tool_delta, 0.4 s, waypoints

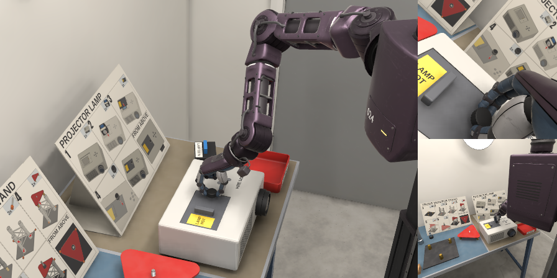R 28 1001 1223, 0 100 0, -96 0 27, 19, tips 14 23 104, 20 56 105, 5 54 105, -8 34 55, -18 33 49. Base. Camera 1926, 1 57 82, 100 -2 0

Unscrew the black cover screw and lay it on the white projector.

R500501500500500402484t502527489i498488496m499488495r500500497l501500497 B500501500
